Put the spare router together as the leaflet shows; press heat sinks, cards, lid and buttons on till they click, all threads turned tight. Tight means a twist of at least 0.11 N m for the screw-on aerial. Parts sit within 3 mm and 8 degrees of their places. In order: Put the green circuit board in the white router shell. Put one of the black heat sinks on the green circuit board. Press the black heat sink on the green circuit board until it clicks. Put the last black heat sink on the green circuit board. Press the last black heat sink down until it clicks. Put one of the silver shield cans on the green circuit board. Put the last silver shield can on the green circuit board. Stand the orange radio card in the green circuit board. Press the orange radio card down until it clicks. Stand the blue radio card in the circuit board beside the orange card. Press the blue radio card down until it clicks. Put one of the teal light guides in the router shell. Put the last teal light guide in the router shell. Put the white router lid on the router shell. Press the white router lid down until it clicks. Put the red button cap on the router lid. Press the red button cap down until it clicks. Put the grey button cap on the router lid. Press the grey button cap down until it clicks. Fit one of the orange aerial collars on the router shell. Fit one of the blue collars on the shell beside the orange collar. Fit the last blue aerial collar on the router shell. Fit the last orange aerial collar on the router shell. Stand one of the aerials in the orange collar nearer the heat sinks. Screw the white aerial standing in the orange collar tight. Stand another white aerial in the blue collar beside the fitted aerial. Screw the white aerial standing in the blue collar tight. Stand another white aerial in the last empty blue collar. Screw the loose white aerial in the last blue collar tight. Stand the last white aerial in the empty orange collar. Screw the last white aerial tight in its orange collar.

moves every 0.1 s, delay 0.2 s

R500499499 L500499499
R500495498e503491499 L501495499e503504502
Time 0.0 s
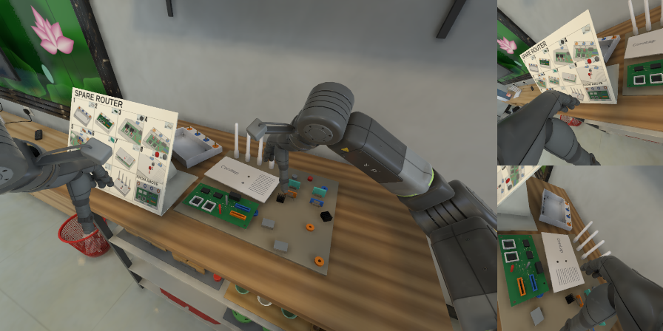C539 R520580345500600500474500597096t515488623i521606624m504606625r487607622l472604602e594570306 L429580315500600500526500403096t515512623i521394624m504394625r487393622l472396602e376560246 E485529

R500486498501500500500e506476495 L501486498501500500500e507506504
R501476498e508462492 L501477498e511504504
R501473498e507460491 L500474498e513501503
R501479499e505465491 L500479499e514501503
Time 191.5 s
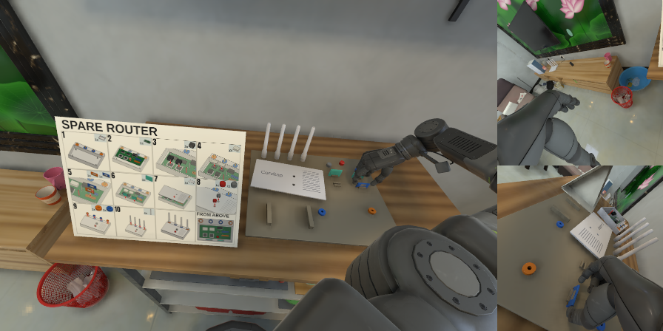C546 R606624360500600500400500505029t515516624i515578625m506544574r490540566l479539560e621555290 L380551209500600500576500435096t515512623i521394624m504394625r487393622l472396602e406546128 E461540

hold
hold
Rt500505500i500495500
hold
Ri500495500
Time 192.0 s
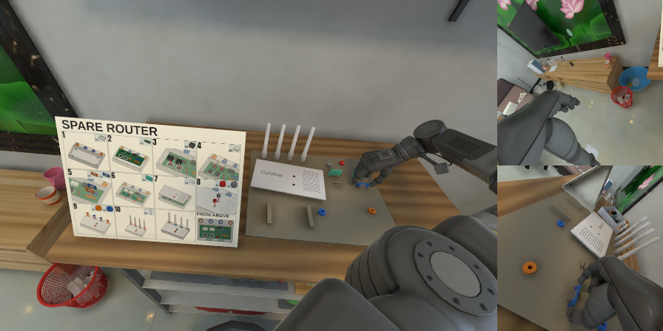C546 R606624360500600500400500505028t515517624i515577625m506544574r490540566l479539560e621555290 L380551209500600500576500435096t515512623i521394624m504394625r487393622l472396602e406546128 E461540

Rt500504500i500495500
Rt500501500i500498500
Rt500505499i500494499m500500498r500501498l500500498
Rt500506499m500500497r500500497l500500497
Rt501508499i501492499m500500497r500500497
Rm500500497r500500497l501501497
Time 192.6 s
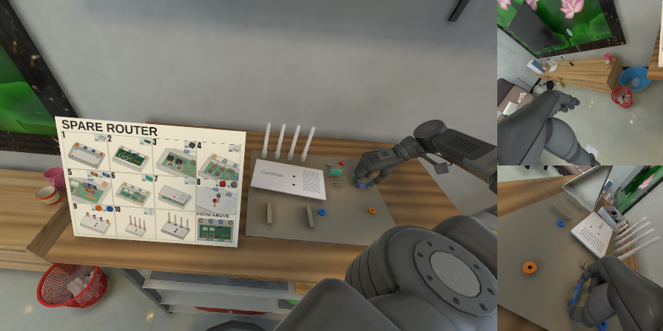C546 R606624360500600500400500505022t515521624i515572625m506544572r490540564l479539557e621555290 L380551209500600500576500435096t515512623i521394624m504394625r487393622l472396602e406546128 E461540

Rm500500497r500500497
Rt500507499m500500497r500500497l501501498
Rm500500497r500500497l500500498
R499495500
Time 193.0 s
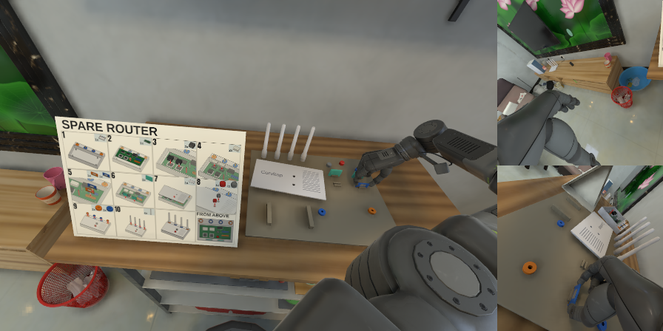C546 R606624360500600500400500505022t515521624i515572626m506544569r490540561l479540555e621555290 L380551209500600500576500435096t515512623i521394624m504394625r487393622l472396602e406546128 E461540

R498487500m500500497r500501498l500501498
R494473501
R485462502500501499500
R465468503500503500500m500501499r500501499
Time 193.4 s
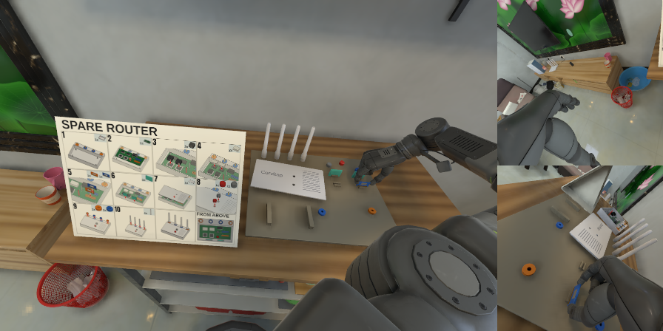C546 R606620360500600500400500505022t515521624i515572626m506544565r490541559l479541553e621554289 L380551209500600500576500435096t515512623i521394624m504394625r487393622l472396602e406546128 E461540

R446482503500505500500
R434493505500506500500
R431497505500506500500
R430499505500506500500
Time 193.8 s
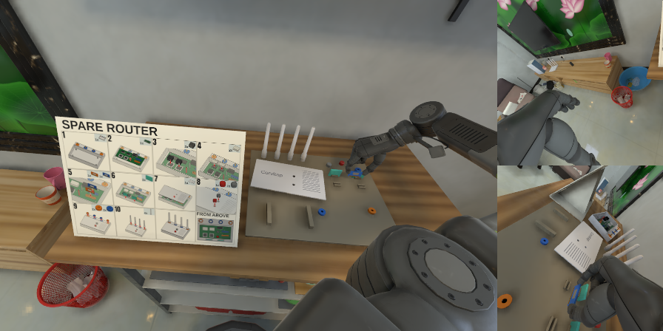C546 R588611361501600500401501510022t515521624i515572626m506545564r490542558l479541552e622551288 L380551209500600500576500435096t515512623i521394624m504394625r487393622l472396602e406546128 E461540

R431499505500506501500
R432499505500506501500e492503521
R432499506500506501500
R433499508500506500500
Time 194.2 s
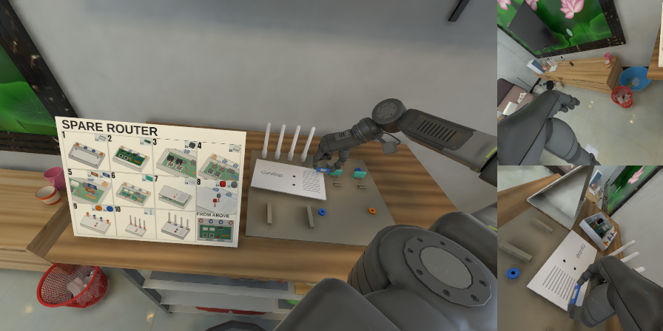C546 R561611363500600500402500518022t515521624i515572626m506545564r490542558l479541552e619551294 L380551209500600500576500435096t515512623i521394624m504394625r487393622l472396602e406546128 E461540

R433499512500506500500
R434499517500506501500
R435499520500506501500
R436499522500506500500
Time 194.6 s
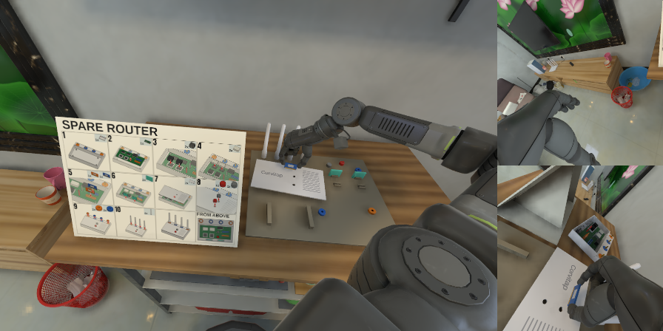C546 R535611367500600500403500526022t515521624i515572626m506545564r490542558l479541552e612552308 L380551209500600500576500435096t515512623i521394624m504394625r487393622l472396602e406546128 E461540

R436499522501506500500
R435499522501506500500
R435499521501506501500e452505539
R435499521500506501500
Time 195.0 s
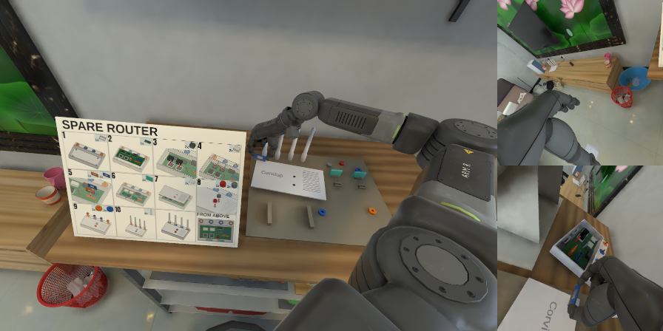C546 R511611375500600500406501533022t515521624i515572626m506545564r490542558l479541552e597556325 L380551209500600500576500435096t515512623i521394624m504394625r487393622l472396602e406546128 E461540

R438501519501506500500
R452512513
R468522507501503500500
R486523503
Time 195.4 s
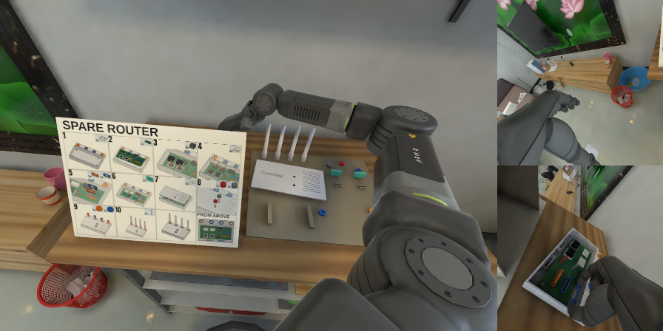C546 R486614382500600500408500540022t515521624i515572626m506545564r490542558l479541552e578558337 L380551209500600500576500435096t515512623i521394624m504394625r487393622l472396602e407546128 E461540

R496516501
hold
R501502500
R501500500
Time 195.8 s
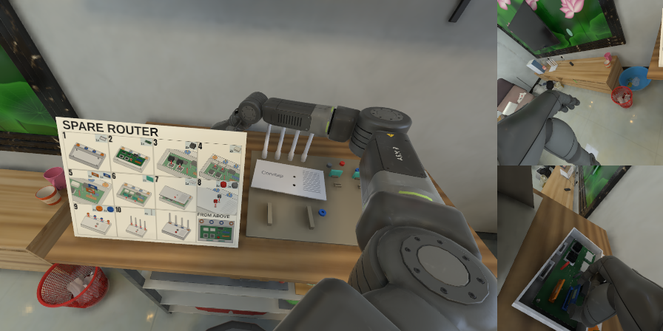C546 R483619382500600500409500541022t515521624i515572626m506545564r490542558l479541552e574560338 L380551209500600500576500435096t515512623i521394624m504394625r487393622l472396602e407546128 E461540

hold
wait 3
R501499499
hold
hold
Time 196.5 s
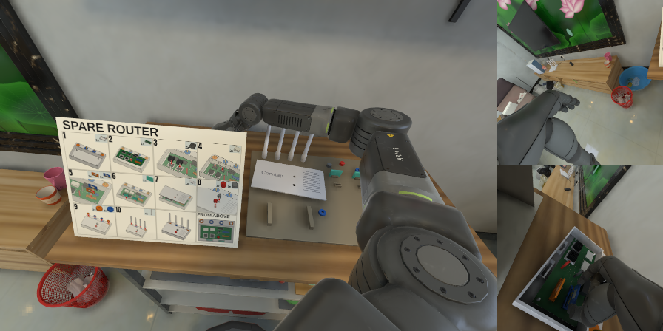C546 R483620382500600500409500541022t515521624i515572626m506545564r490542558l479541552e574560338 L380551209500600500576500435096t515512623i521394624m504394625r487393622l472396602e407546128 E461540

hold
R500502501499501500500
R500504501
R500505500
R500503500
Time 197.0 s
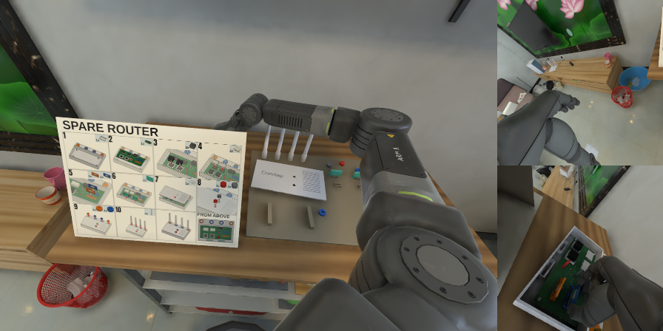C546 R483621382500600499409500542022t515521624i515572626m506545564r490542558l479541552e574561338 L380551209500600500576500435096t515512623i521394624m504394625r487393622l472396602e407546128 E461540

R500502500
R500502500
R500502500
R500503500
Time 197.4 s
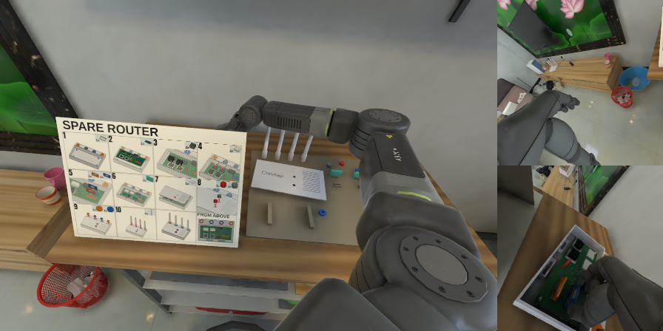C546 R483622382500600499409500542022t515521624i515572626m506545564r490542558l479541552e574561338 L380551209500600500576500435096t515512623i521394624m504394625r487393622l472396602e407546128 E461540

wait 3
Rt501504499i500496499
Rt501500500i500499500
Rt500499500i500501500
Rt500499500i500502500
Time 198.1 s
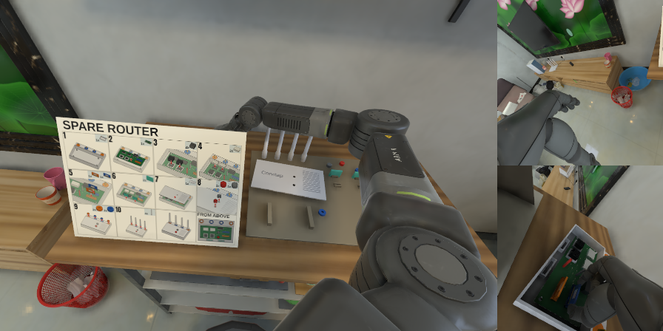C546 R483622382500600500409500542024t515520624i515572626m506545564r490542558l479541552e574561338 L380551209500600500576500435096t515512623i521394624m504394625r487393622l472396602e407546128 E461540

Rt500498500i500503500
Rt500498500
Ri500502500
Rm500499505r500498503l500499502
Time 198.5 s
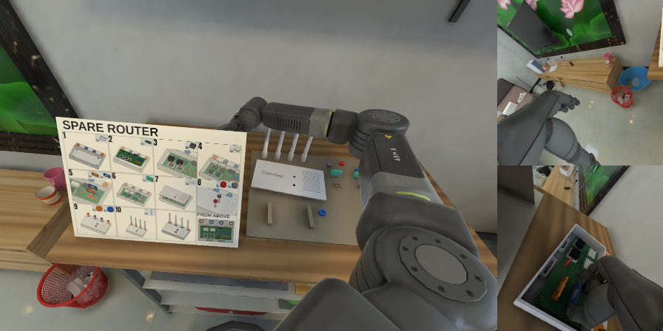C546 R483623382500600499409500542027t515518624i515575626m506545564r490542558l479541552e574561338 L380551209500600500576500435096t515512623i521394624m504394625r487393622l472396602e407546128 E461540

R500497500m500500506r500497503l501497503
R501494500m500500506r500499506l500499505
R501491500m500500505l500500504
R500490500m500499504l500500503
R500491500i500499500r500500502l500500502
